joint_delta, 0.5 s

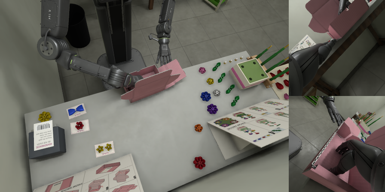R joints 42 31 -64 92 77 -61 -49, 446 -34 794, 1 1 -100, -5 100 1, 62, tips 12 1 105, 18 75 105, 3 75 105, -11 77 102, -23 77 91. L joints -35 31 -19 120 -34 -18 51, 331 166 745, 43 -12 -89, -86 26 -45, 22, tips 47 -87 63, 23 -118 84, 4 -126 89, -15 -122 82, -34 -104 70. Torso joints 733. Base. Camera 794 -175 1584, -32 19 -93, 34 94 7

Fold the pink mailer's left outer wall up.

R493498500487507506483498t500503500i500500500m501501501r500500500l500501500 L734815296547781507451502t500500500i498496496m500498497r501500500l500500501 B500500500
